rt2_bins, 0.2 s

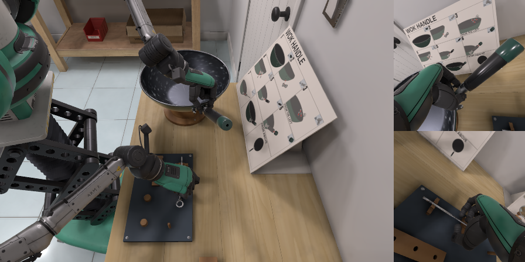R 379 -302 5, 0 0 -100, 96 -29 1, 8, tips 18 30 107, 18 64 108, 6 43 75, -10 40 66, -21 39 60. L 499 -154 154, 3 -21 -98, -99 -11 -1, 0, tips 16 -36 123, 17 -55 125, 7 -45 63, -11 -43 56, -22 -42 51. Base. Camera 341 -603 646, 17 60 -78, 96 -29 -1

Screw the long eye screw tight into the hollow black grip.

0 128 128 128 128 128 128 237 128 130 128 128 126 128 128 128 128 128 128 128 128 128 128 128 128 128 128 128 128 255 128 128 128 128 128 128 128 128 128 128 128 128 128 128 128 128 128 128
